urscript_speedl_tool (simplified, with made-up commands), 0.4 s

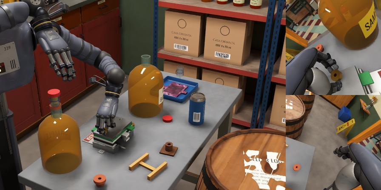R -261 528 1155, 0 100 0, 68 0 -73, 96, tips 15 -12 123, 21 106 124, 4 106 125, -13 107 122, -28 104 102. L -158 887 1362, 0 100 0, 33 0 94, 26, tips 15 -26 124, 24 -67 125, 7 -66 126, -10 -43 56, -22 -42 51. Camera 987, 0 47 88, 100 0 0

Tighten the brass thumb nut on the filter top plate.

right: speedl(in_tool([0.000, 0.000, 0.000, 0.00, 0.00, 0.00]), a=5)
right: rq_move(0)
right: set_thumb([0.000, 0.000, 0.000])
right: set_index([0.000, 0.000, 0.000])
right: set_middle([0.000, 0.000, 0.000])
right: set_ring([0.000, 0.000, 0.000])
right: set_little([0.000, 0.000, 0.000])
left: speedl(in_tool([0.000, 0.000, 0.000, 0.00, 0.00, 0.00]), a=5)
left: rq_move(159)
left: set_thumb([0.000, 0.006, 0.000])
left: set_index([0.000, -0.009, 0.000])
left: set_middle([0.000, -0.014, 0.000])
left: set_ring([0.001, 0.007, 0.016])
left: set_little([0.000, 0.003, 0.011])
